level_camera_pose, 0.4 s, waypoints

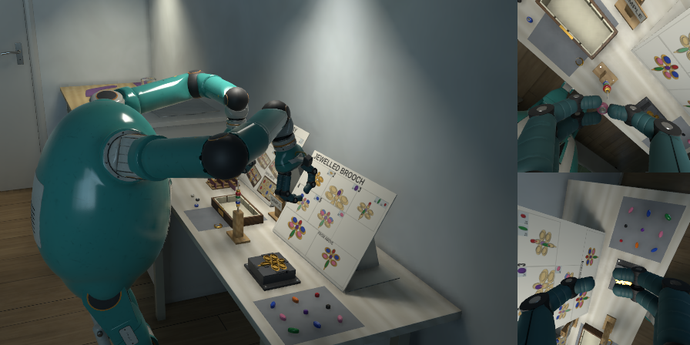R 123 577 1409, 33 94 6, -70 29 -65, 22, tips 0 -20 130, 12 19 131, -12 19 130. L -60 624 1707, 0 100 0, 91 0 -40, 6, tips 0 13 129, 12 -10 131, -12 -10 130. Base. Camera 846, 1 34 94, 100 -2 0
R531644602533594506430529435022t500500500i500500500m500500500 L485656677500600500591500460006t500500500i500500500m500500500 B500500500

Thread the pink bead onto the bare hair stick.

R531644602533594507430529435023i500499500 L487661676500600499591500460004t500499499i500501499m500501500
